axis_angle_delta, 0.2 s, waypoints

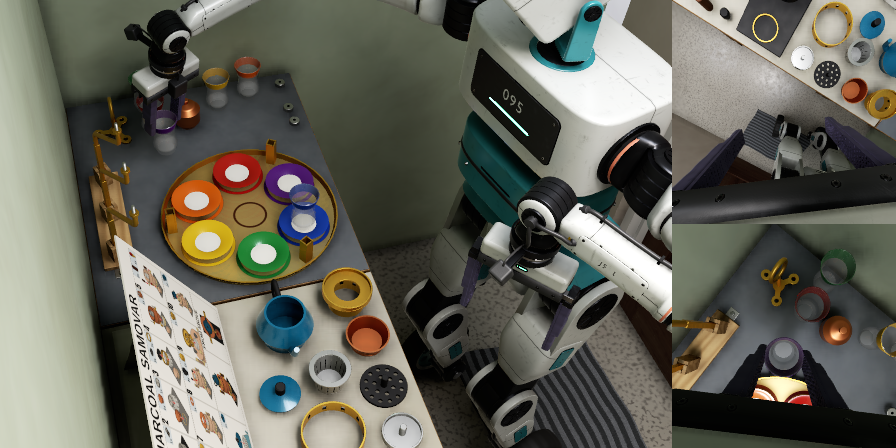R 535 -553 110, 6 -20 -98, -96 -28 -1, 55. L 300 241 257, 0 0 -100, 43 -90 0, 128. Base. Camera 957 722 1352, -36 -53 -76, -86 51 5

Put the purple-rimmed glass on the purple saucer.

right position: -6.1 6.1 0.8; rotation: 0.19 0.97 0.11 0.8; gripper: 5.1
left position: 0.0 -0.1 0.2
base: 0.0 0.0 0.0
